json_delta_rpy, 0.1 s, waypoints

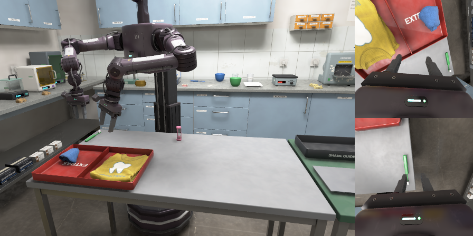R 456 -118 136, 0 0 -100, 50 -86 0, 37. L 474 172 153, 20 -23 -95, 1 -97 24, 66. Base. Camera 975 1063 509, -71 -63 -32, -66 75 -2

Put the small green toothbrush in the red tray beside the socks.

{"right": {"position": {"x": -6.0, "y": 5.1, "z": -10.1}, "rotation": {"roll": 0.0, "pitch": 0.0, "yaw": 0.6}}, "left": {"position": {"x": -57.6, "y": 38.1, "z": 7.3}, "rotation": {"roll": 0.4, "pitch": -4.3, "yaw": -8.5}, "grip": 0.57}, "base": {"forward": 0.4, "left": 0.3, "turn_left": 0.0}}
